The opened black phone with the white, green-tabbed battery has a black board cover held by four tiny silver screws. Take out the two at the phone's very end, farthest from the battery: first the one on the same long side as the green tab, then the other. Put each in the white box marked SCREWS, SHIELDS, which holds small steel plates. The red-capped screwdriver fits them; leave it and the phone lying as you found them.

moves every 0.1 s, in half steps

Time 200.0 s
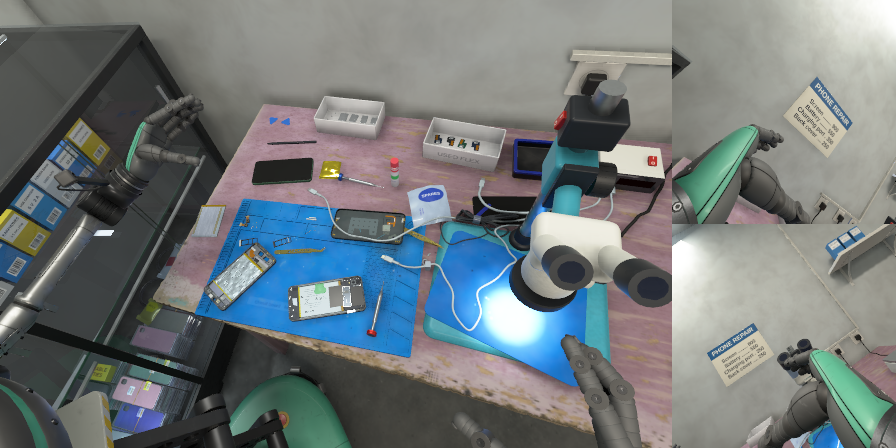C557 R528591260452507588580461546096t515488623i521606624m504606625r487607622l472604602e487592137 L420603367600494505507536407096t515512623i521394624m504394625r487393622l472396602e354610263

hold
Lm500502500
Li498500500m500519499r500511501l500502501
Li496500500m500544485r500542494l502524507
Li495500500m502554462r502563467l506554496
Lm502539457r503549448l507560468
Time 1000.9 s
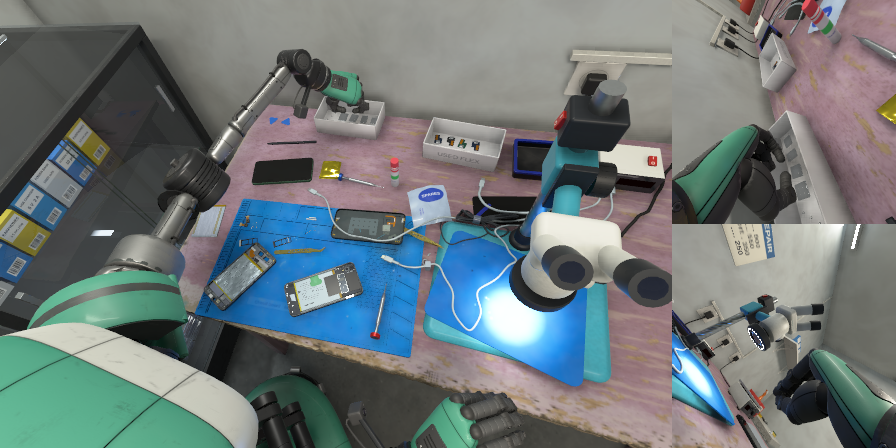C557 R537644261589537526524413542000t513540623i521548625m504550625r488551622l472553609e497663153 L485661435498593536401493513006t517468606i518438608m506456574r490460566l479461559e415623356

Ri500503500 L489452471496502498500
L479468449490504497500
L470482426488504496500
L466490416485506496500
L466492414483508497500
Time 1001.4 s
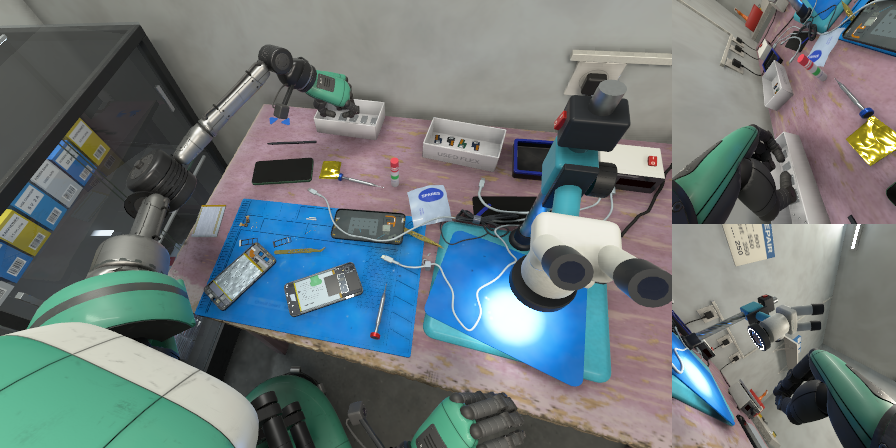C557 R537644261589537527524413542000t513540623i521548625m504550625r488551622l472553609e497663153 L479653419501596529401497516006t517468606i518438608m506456574r490460566l479461559e396620356

L466492414483506497500
Ri500502500 L467492415485506496500
L473494431487506495500
L480496451488504496500
L490500475
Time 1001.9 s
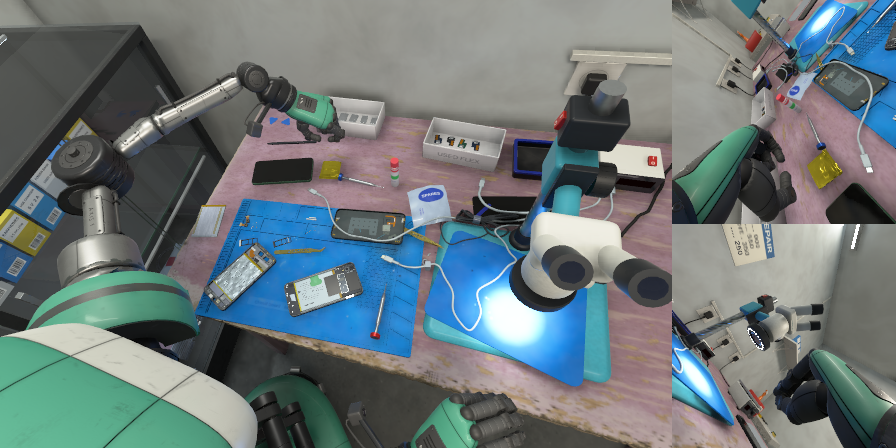C557 R537644261589537526524413542000t513540623i521548625m504550625r488551622l472553609e497663153 L471651399505598518402502521006t517468606i518438608m506456574r490460566l479461559e378602350

Ri501503500 L497500492
Ri501503500
Ri500503500
Ri500503500
hold
hold
L500498500
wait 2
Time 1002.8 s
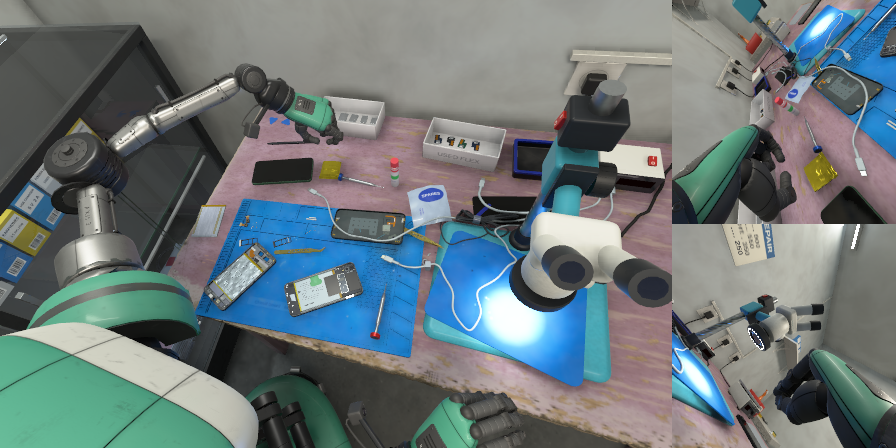C557 R537644261589537526524413542000t513540623i521549625m504550625r488551622l472553609e497663153 L471651398506598516402502521006t517468606i518438608m506456574r490460566l479461559e377601350

hold
R500500500 L500500500
R500502500i500502500
Re495486496 L500502500e501502502
Re491476494 Le500498503
Re488470494 Le500492500
R499504498i501503500e488470494 Le501490502
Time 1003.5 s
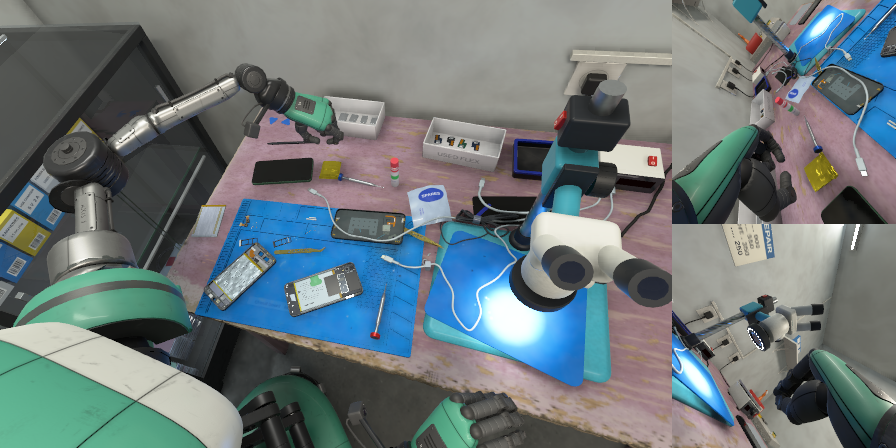C557 R537644261589537527523412542000t513540623i521548625m504550625r488551622l472553609e496659152 L471651398506599516402502521006t517468606i518438608m506456574r490460566l479461559e377601350

Ri501503500e488464494 Le501486502
Re487460495 L500504500e503484500
R500502500i500503500e485458496 Le503482500
Ri500503500e484458499 Le504482499
Re484458499 Le503482498
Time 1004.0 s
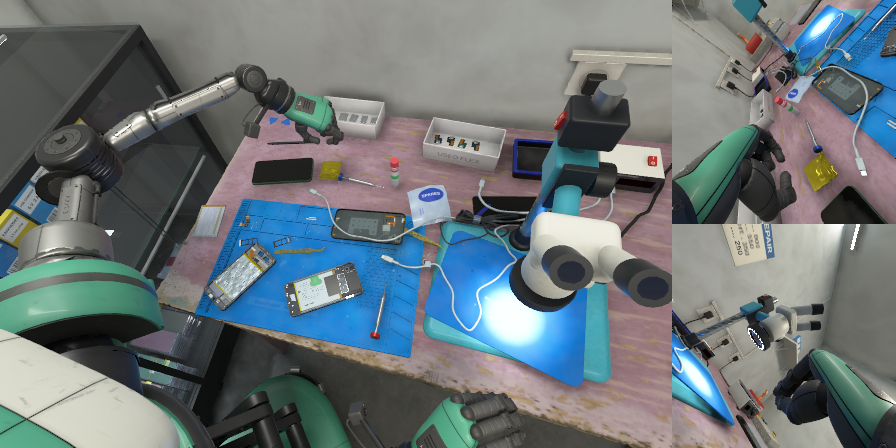C557 R537644261589537527523412542000t513540623i521548625m504550625r488551622l472553609e492648151 L471651398506599516402502521006t517468606i518438608m506456574r490460566l479461559e378596350

Re486458500 Le505482497
Re487458502 L500500500e505482497
Re485460503 Le507480495
R499500498e485460503 L500500500e507480495
Re488460504 Le508480494
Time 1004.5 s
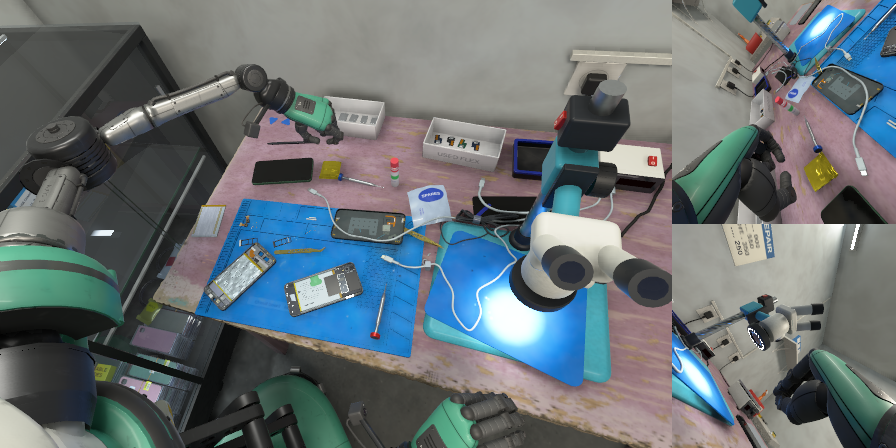C557 R537644261589537527523412542000t513540623i521548625m504550625r488551622l472553609e488637152 L471651398506599516402502521006t517468606i518438608m506456574r490460566l479461559e379591349

Ri500502500e487462506 L500500500e508480494
R502500499e489464508 Le508480494
Re490468507 L500498500e508484494
Re492474506 Le507486495
Ri501503500e495478506 Le505488497
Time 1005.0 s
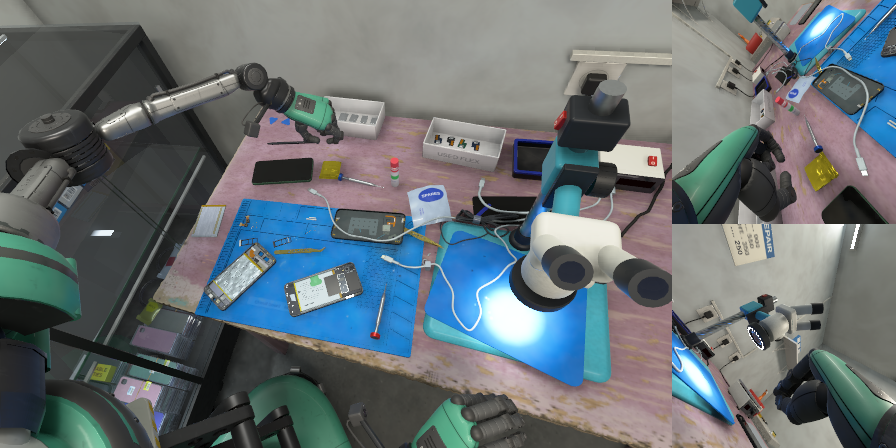C557 R537644261589537527523412542000t513540623i521548625m504550625r488551622l472553609e485627154 L471651398506599516402502521006t517468606i518438608m506456574r490460566l479461559e381586348

R500498500i501503500e496482505 Le505490497
R500496500i500503500e495488503 L502498499
Ri500503500e497494502 L502496499
hold
hold
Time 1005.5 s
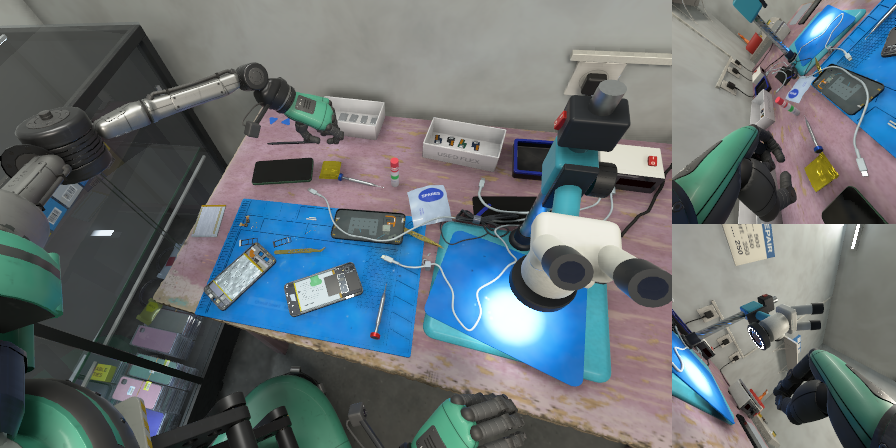C557 R537644261589537527523413542000t513540623i521548625m504550625r488551622l472553609e484624154 L471651398506599516402502521006t517468606i518438608m506456574r490460566l479461559e382585347

L499498496
L502500474493494500500t500495500i500505500
L505504448484488501500
L507506429480484502500i500505500
L510508420477482502500i501505499
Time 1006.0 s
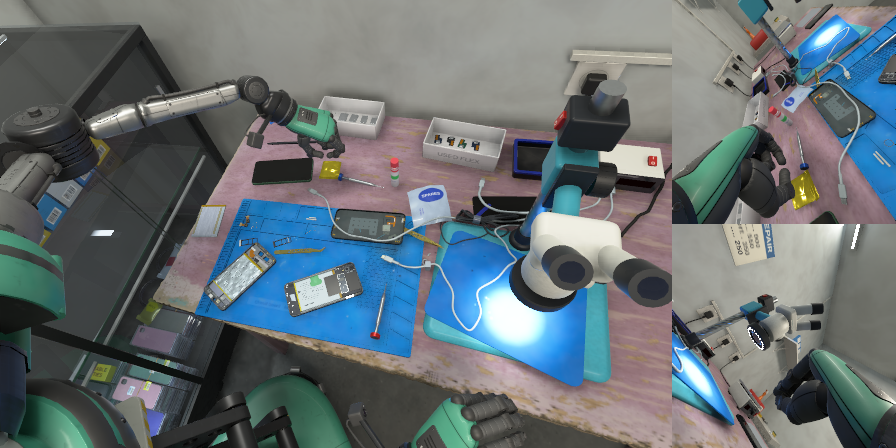C557 R537644261589537527523413542000t513540623i521549625m504550625r488551622l472553609e485624154 L472652386503600505401502511000t517463606i518443608m506457574r490460566l479461559e379583347

Ri500502500 L510508417475480503500i501505499
L509508418476480504500t500499500i501505499
L504512414482482503500t500498500i500503500
L501516411488482501500t500496500
Ri501503500 L496524407498484501500t500496500
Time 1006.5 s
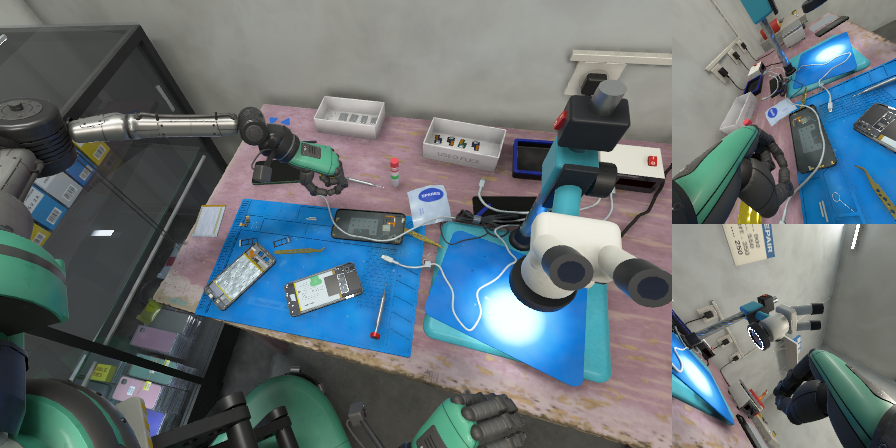C557 R537644261589537527523413542000t513540623i521548625m504550625r488551622l472553609e485624154 L473656362501600490400500493000t517460607i519448608m506457574r490460566l479461559e373578346

Ri501503500 L491526406508486501500t500498500i500500499
L488526403514486502500t501498498i501503498m500500499r500500499l500500499
Ri500503500 L489526408516486501500i501504498m500500497r500500497l500500498
Ri500503500 L491526418513486501500l500500497
L493526431510488500500m500500497r500500497
